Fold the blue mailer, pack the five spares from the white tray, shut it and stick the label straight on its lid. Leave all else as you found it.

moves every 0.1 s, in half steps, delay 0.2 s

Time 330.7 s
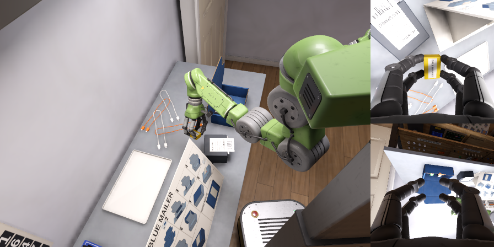C552 R640696471426567506493500400028t518478646i518522646m482522646r482478646e670661393 L498720405492591460429466438029t518522646i518478646m482478646r482522646e549663366

L596512551505508498500
L590510559507500499500
L582506569508494501500
L576502577511488500500
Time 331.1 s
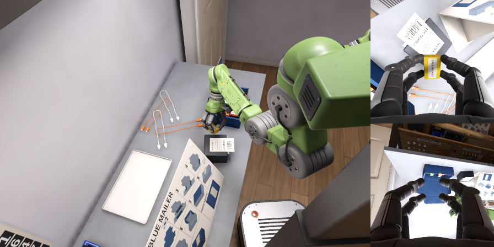C552 R640696471426567506492500400028t518478646i518522646m482522646r482478646e670661393 L519723415488592463423468445029t518522646i518478646m482478646r482522646e555663367

L569498583513482499500
L563496587513478499500
L556498593513474499500
L551502595515470500500
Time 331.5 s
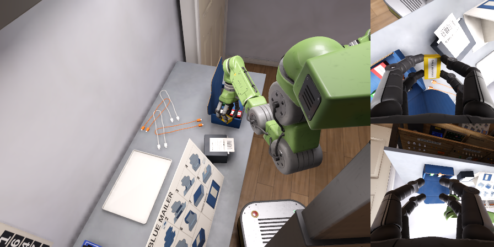C552 R640696471426567506492500400028t518478646i518522646m482522646r482478646e670661393 L534723432490594468428471436029t518522646i518478646m482478646r482522646e556659377

L548508596516468498500
L545514595514468497500
L541528593512468496500
L535542588512470496500
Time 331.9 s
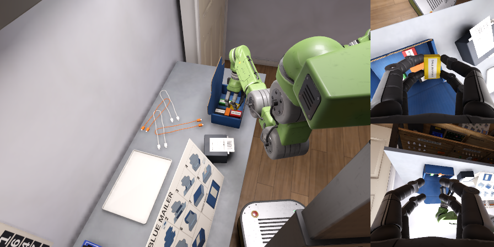C552 R641696471426567506492500400028t518478646i518522646m482522646r482478646e670661392 L545725452496597475444477421029t518522646i518478646m482478646r482522646e557656393

L527560574512474496500
L521574559512478498500
L514576539509484499500
L508570523507490499500
